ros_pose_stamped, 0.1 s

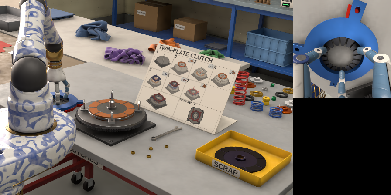R 457 379 29, 1 -2 -100, 49 -87 2, 87, tips 0 -52 147, 44 25 147, -45 25 147. Base. Camera -734 -1134 822, 71 60 -37, 66 -75 6
pose: {position: {x: 0.4573, y: 0.3791, z: 0.0288}, orientation: {x: 0.968, y: 0.253, z: 0.004, w: 0.009}}
gripper: {position: 0.0865}
thumb: {thumb_x: 0.0000, thumb_y: -0.0523, thumb_z: 0.1468}
index: {index_x: 0.0438, index_y: 0.0249, index_z: 0.1470}
middle: {middle_x: -0.0448, middle_y: 0.0246, middle_z: 0.1467}
base: {forward: 0.0000, left: 0.0000, turn_left: 0.000}

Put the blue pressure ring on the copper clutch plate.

pose: {position: {x: 0.4561, y: 0.3785, z: 0.0265}, orientation: {x: 0.967, y: 0.253, z: -0.004, w: 0.001}}
gripper: {position: 0.1421}
thumb: {thumb_x: 0.0000, thumb_y: -0.0966, thumb_z: 0.1356}
index: {index_x: 0.0895, index_y: 0.0535, index_z: 0.1303}
middle: {middle_x: -0.0883, middle_y: 0.0546, middle_z: 0.1300}
